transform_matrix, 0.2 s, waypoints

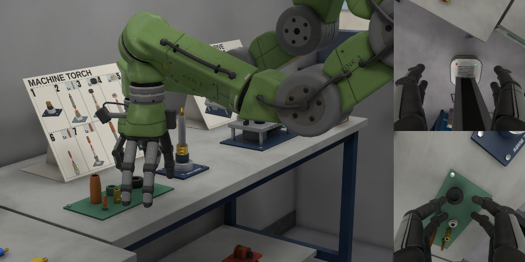R 545 -375 860, 0 0 -100, -99 -16 0, 46, tips 18 -31 147, 18 31 146, -18 31 146, -18 -31 146. L 375 101 987, 0 0 -100, 0 -100 0, 126, tips 18 74 147, 18 -74 147, -18 -74 147, -18 74 147. Base. Camera 64 1147 1363, 20 -95 -25, -98 -21 -1
right matrix: 0.158 -0.987 -0.005 0.545 -0.987 -0.158 0.002 -0.375 -0.003 0.004 -1.000 0.860; gripper: 0.046; thumb: 0.018 -0.031 0.147; index: 0.018 0.031 0.146; middle: -0.018 0.031 0.146; ring: -0.018 -0.031 0.146
left matrix: 1.000 0.000 -0.001 0.375 0.000 -1.000 0.000 0.101 -0.001 0.000 -1.000 0.987; gripper: 0.126; thumb: 0.018 0.074 0.147; index: 0.018 -0.074 0.147; middle: -0.018 -0.074 0.147; ring: -0.018 0.074 0.147
base: 0.000 0.000 0.000

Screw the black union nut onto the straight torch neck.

right matrix: 0.368 -0.930 0.002 0.555 -0.930 -0.368 -0.002 -0.385 0.002 -0.001 -1.000 0.853; thumb: 0.018 -0.030 0.147; middle: -0.018 0.030 0.146; ring: -0.018 -0.030 0.146
left matrix: 1.000 0.000 -0.002 0.375 0.000 -1.000 -0.001 0.100 -0.002 0.001 -1.000 0.987
